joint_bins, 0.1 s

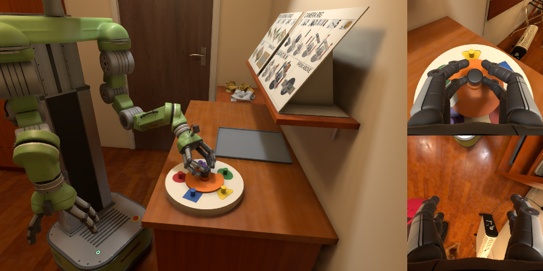R joints 20 -35 96 55 69 -158 3, 416 -322 26, 0 0 -100, 70 71 0, 126, tips 18 -74 147, 18 74 147, -18 74 147, -18 -74 147. L joints -10 -25 69 74 29 -72 100, 629 61 81, 79 -28 -55, -34 -94 0, 21, tips 18 18 146, 18 -19 147, -18 -20 146, -18 20 146. Torso joints 534. Base. Camera 946 -510 551, -44 77 -46, 86 51 3

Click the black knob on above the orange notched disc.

128 128 128 128 128 128 128 255 128 128 128 128 128 128 128 128 128 128 128 128 128 127 127 128 127 130 127 42 128 128 128 128 128 128 128 128 128 128 128 128 128 128 128 128
